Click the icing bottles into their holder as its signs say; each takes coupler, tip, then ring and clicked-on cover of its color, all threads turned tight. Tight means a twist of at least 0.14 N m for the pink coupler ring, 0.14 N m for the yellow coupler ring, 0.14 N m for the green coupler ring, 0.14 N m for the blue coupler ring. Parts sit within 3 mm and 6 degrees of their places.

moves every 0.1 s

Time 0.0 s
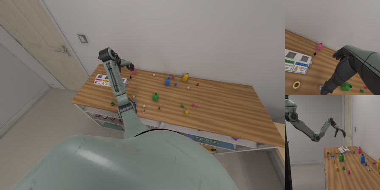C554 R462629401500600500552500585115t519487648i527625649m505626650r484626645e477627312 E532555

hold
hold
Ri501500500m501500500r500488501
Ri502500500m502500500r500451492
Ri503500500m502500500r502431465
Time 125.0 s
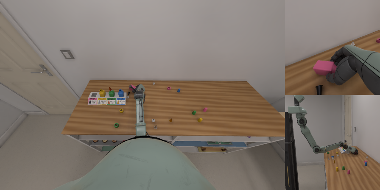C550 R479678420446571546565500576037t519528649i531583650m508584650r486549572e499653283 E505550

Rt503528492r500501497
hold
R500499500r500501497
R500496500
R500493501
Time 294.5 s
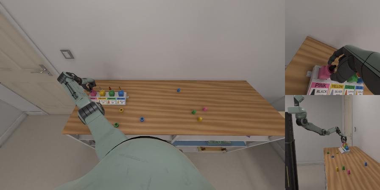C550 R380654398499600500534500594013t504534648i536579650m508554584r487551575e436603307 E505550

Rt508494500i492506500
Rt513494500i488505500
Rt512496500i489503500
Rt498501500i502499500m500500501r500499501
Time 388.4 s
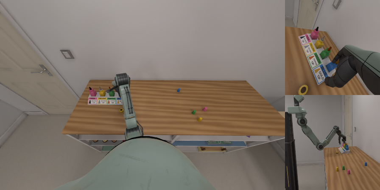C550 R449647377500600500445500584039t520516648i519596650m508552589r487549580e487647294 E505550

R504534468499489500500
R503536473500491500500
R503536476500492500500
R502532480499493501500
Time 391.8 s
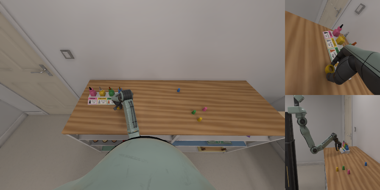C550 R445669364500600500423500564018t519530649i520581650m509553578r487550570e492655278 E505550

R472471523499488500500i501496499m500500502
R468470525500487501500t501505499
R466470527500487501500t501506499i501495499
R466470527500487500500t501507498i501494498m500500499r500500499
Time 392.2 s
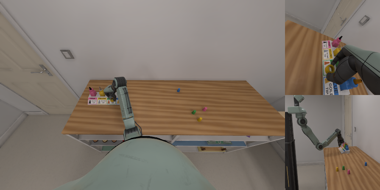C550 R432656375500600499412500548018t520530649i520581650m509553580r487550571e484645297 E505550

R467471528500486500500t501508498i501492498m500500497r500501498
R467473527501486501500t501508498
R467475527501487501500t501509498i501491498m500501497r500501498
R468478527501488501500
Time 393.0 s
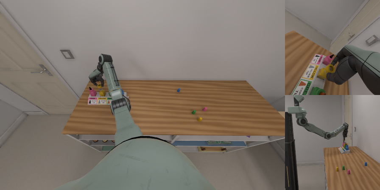C550 R406638395500600499401501514017t520531648i520580650m509554576r487552568e467611324 E505550

R490506509501496500500
R494507505501498500500
R498505502501499501500
Rt500505499i501494499
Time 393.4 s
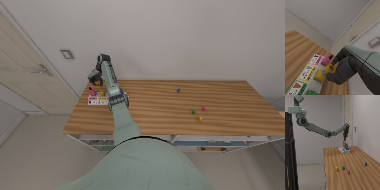C550 R402640398500600500400500508017t520531648i520580650m509554576r487552568e466607326 E505550

R501500500t500503500i501496500m500499501r500499501
Rm500499503r500499502
Ri500496499r500499502
Rm500500503r500499502
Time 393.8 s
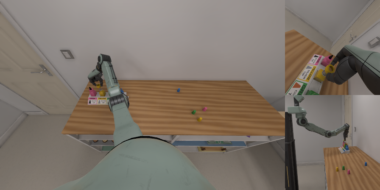C550 R402640398500600500400500508018t520530649i521581650m509553578r487551570e466607326 E505550

hold
hold
R500501501
R500504502
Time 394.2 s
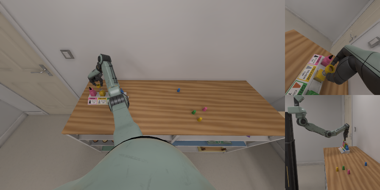C550 R402641399500600500400500508018t520530649i520581650m509553580r487550571e466607326 E505550

R500506502
R500508501
R500510500
R500511500
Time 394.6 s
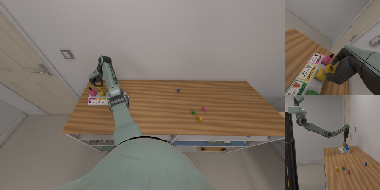C550 R402644399500600500400500508018t520530649i520581650m509553580r487550571e466608325 E505550

R500512500
R500512500
R500511499
R501509499
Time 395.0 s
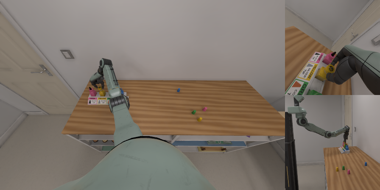C550 R402649399500600500400500508018t520530649i520581650m509553580r487550571e466609325 E505550

R500508500
R500506500
R500505500
R500505500
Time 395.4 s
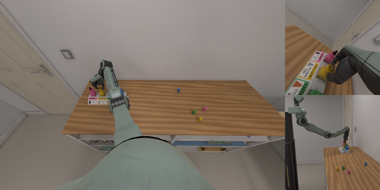C550 R402653399500600500400500508018t520530649i520581650m509553580r487550571e466610324 E505550

R500504500
R500503500t500505499i501496499r500500501
R500503500500503500500t500506499i501495499
R500503500500506500500t500507499i501494499m500500499r500501499
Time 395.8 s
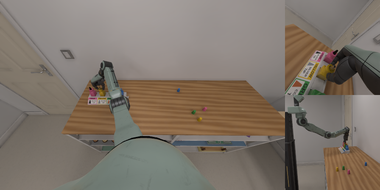C550 R401653399500600500400500510017t519530649i521580650m509553580r487550572e466611324 E505550

R500503500500512500500t500508499i501493499m500500498r500501498
R501503500500518499500t501509498i501492498m500500497r500501497
R501503500500524499500t502511498i501491498
R501503500500529500500m500501498
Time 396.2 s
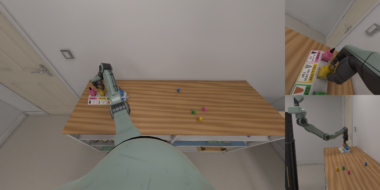C550 R402653399500600500406500535016t519531649i521579650m509553577r487551569e467619319 E505550

R501503500500532500500r500501499
R501503499500533500500
R500503499500533500500
R501503499500533499500
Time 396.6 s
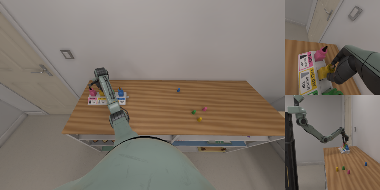C550 R402653399499600500434500575017t519531649i521579650m509554576r486552568e465628310 E505550

R500503499500533499500
R500502499500533499500
R501502499500533499500
R500502499500533499500
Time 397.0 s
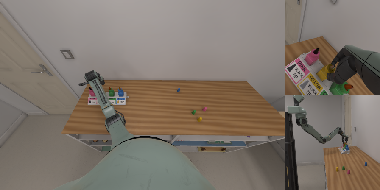C550 R403653399499600500477500597017t519531649i521579650m509554576r486552568e459629305 E505550

R500502499500533499500
R500502499500533499500
R500502499500533499500
R500502499500533499500
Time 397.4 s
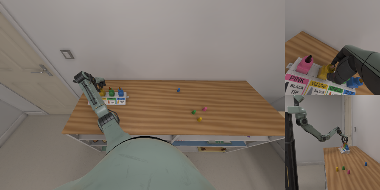C550 R403654398499600500527501596017t519531649i521579650m509554576r486552568e451623305 E505550

R500501499500532499500
R500500499500531499500
R499499499500527499500
R500499500500521499500
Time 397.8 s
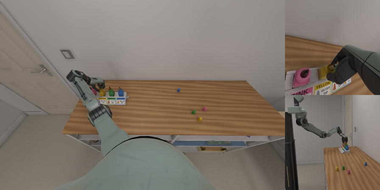C550 R403653398500600500567500575017t519531649i520580650m509554576r486552568e442610309 E505550

R500498500500514500500
R500497500500508500500t503509498i501493498
R500497500500504500500t503510498i501492498
R500498500t503511498i501491498
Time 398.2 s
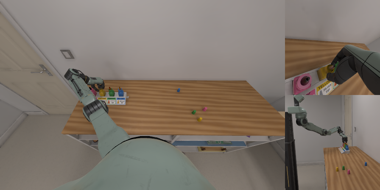C550 R403653397500600500577500564017t519531649i520580650m509554576r486552568e440603311 E505550

hold
hold
Rt500504499i501496499m500500501r500500501
Rt499496500i500504500m500500503r500499502
Rt497495500i502504500r500499503
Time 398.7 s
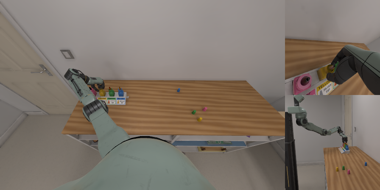C550 R403653398500600500577500564019t519529649i520581650m509554577r487552569e440603311 E505550

Rt491498500i509502500m500500503r500499503
Rt484504500i515496500m500500503
Rt482509500i517491500r500500502
Rt488510500i511491500m500500502r500500502
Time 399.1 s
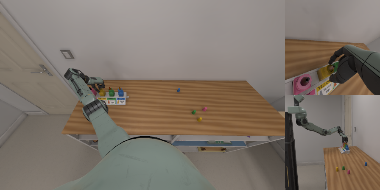C550 R403653398500600500577500564019t505529649i533581650m509554581r487551572e439603311 E505550

Rt498510500i503491499
Rt506511500i496490498m500500501r500500501
Rt509511499i493489497m500500501r500500501
Rt508505500i494492498
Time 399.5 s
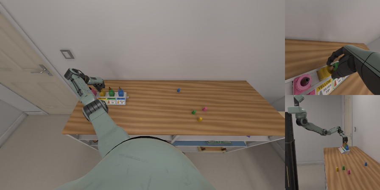C550 R403653398500600500577500564003t501541649i539572650m509554583r487551574e439603311 E505550

Rt508504500i494493498m500500501
Rt510503500i494494498
Rt511503499i492494497
Rt512504499i491494497r500500501
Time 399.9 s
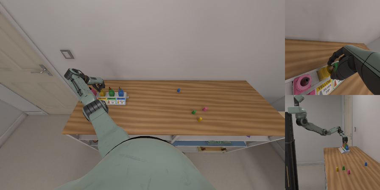C550 R403653398500600500577500564009t505537649i535575650m509554583r486551574e439603311 E505550

Rt513505498i491493497
Rt513507498i492492497
Rt512508497i494491497m500500501
Rt510509497i496491497
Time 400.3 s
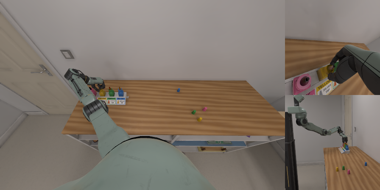C550 R403653398500600500577500564016t515531649i523579650m509554584r486551575e439603311 E505550

Rt504498500i497502500
Rt502496500i499505500
Rt500496500i500505500
Rt495498500i506502500
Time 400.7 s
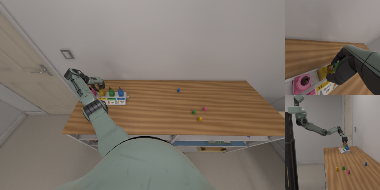C550 R403653398500600500577500564022t519528649i521583650m509554584r486551575e440603311 E505550

Rt487502500i513498500
Rt482507500i517492500
Rt484510500i514490500
Rt493510500i506491499
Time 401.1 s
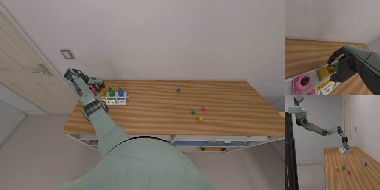C550 R403653398500600500577500564014t500533649i539577650m509554584r486551575e439603311 E505550

Rt503511500i498491499
Rt509511500i494490498
Rt510506500i494491498
Ri494492498
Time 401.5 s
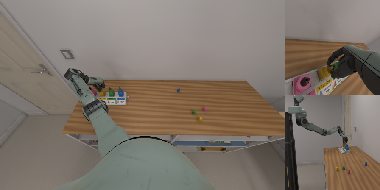C550 R403653398500600500577500564003t501541649i539572650m509554584r486551575e439603311 E505550

Rt509503499i494493497
Rt510503499i493494497
Rt511504499i491494497
Rt512505499i491494497
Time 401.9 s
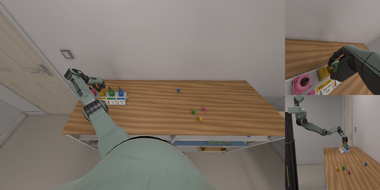C550 R403653398500600500577500564010t506536649i534576650m509554584r486551575e439603311 E505550

Rt513506498i491493497
Rt512508498i492492497
Rt511509497i494491497
Rt505499500i496501500
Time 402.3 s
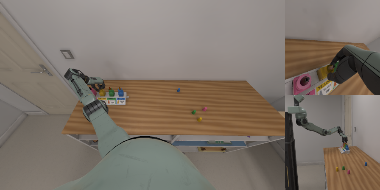C550 R403653398500600500577500564016t517531649i522579650m509554584r486551575e439603311 E505550

Rt503497500i499503500
Rt501495500i500505500
R500500500t497496500i503503500
Rt489500500i510500500
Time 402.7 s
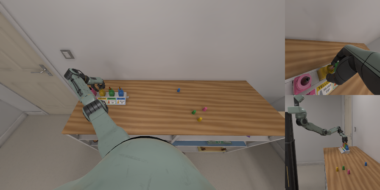C550 R403653398500600500577500564023t518527649i521584650m509554584r486551575e439603311 E505550

Rt483506500i516494500
Rt483510500i517491500
Rt490510499i510491499
Rt500510500i501491499
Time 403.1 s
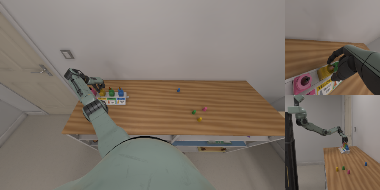C550 R403653398500600500577500564011t498535649i541575650m509554584r486551575e440603311 E505550

Rt507511500i495490498
Rt509510500i493489498
Rt508504500i494492498
Rt508503500i494493498
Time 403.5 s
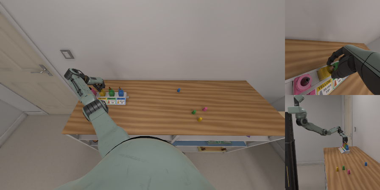C550 R403653398500600500577500564003t502541649i539572650m509554584r486551575e439603311 E505550

Rt509503499i493494497
Rt511503499i492494497
Rt512504499i491494497
Rt512505498i491493497
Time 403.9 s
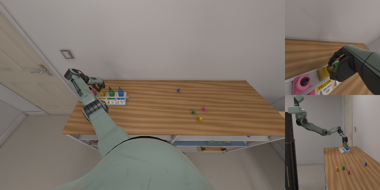C550 R403653398500600500577500564010t506535649i533576650m509554584r486551575e440603311 E505550

R500500500t513507498i492492497
Rt512508497i494491497
hold
Rt503498500i497502500
